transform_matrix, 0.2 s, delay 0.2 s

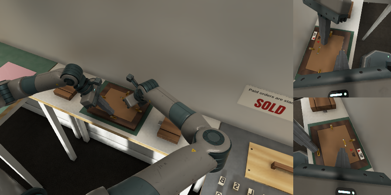R 684 -54 45, 23 51 -83, 91 -42 0, 0. L 587 -13 61, 18 -47 -87, -94 -35 0, 0. Base. Camera 89 -418 897, 59 27 -76, 43 -90 2
right matrix: 0.344 0.909 0.234 0.684 0.751 -0.416 0.513 -0.054 0.564 -0.001 -0.825 0.045; gripper: 0.000
left matrix: 0.301 -0.937 0.175 0.587 -0.812 -0.348 -0.469 -0.013 0.500 -0.001 -0.866 0.061; gripper: 0.000
base: 0.000 0.000 0.000

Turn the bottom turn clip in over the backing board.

right matrix: 0.344 0.909 0.235 0.685 0.752 -0.416 0.511 -0.057 0.562 0.001 -0.827 0.024
left matrix: 0.301 -0.938 0.173 0.567 -0.811 -0.347 -0.471 -0.041 0.501 0.002 -0.865 0.041; gripper: 0.001
